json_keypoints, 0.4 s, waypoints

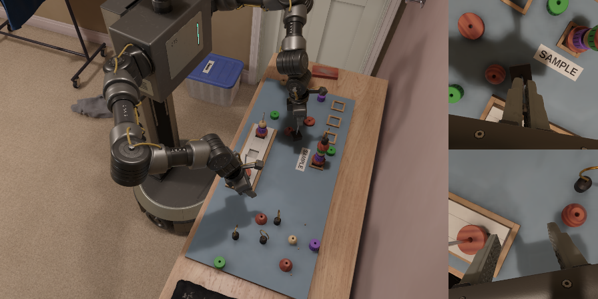R 554 -261 111, 29 33 -90, 74 -68 -1, 60. L 588 65 148, 16 8 -98, 44 -90 0, 4. Camera 825 -878 1236, -31 51 -81, 86 52 0
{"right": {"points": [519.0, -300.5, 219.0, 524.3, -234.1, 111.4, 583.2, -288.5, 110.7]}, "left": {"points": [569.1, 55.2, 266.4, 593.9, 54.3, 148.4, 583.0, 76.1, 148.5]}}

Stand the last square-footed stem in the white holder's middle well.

{"right": {"points": [645.6, -311.4, 221.3, 687.2, -258.8, 116.8, 712.5, -317.7, 116.8]}, "left": {"points": [515.4, -13.5, 280.6, 536.5, -21.3, 162.3, 534.7, -1.4, 162.3]}}
